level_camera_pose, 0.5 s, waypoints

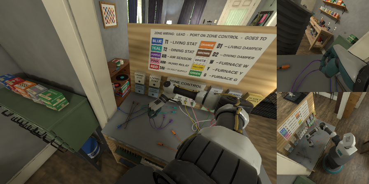R 91 549 388, -25 93 -27, -82 -35 -44, 0, tips 18 39 108, 19 51 108, 7 45 63, -10 43 56, -22 42 51. Base. Head -38 39. Camera 1554, 0 63 77, 100 0 0
R523637347475593473418465456000t500500500i500500500m500500500r500500500l500500500 B500500500 E500500

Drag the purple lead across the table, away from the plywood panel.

R497661334453588500420458457000t503521485i504482486l501499501
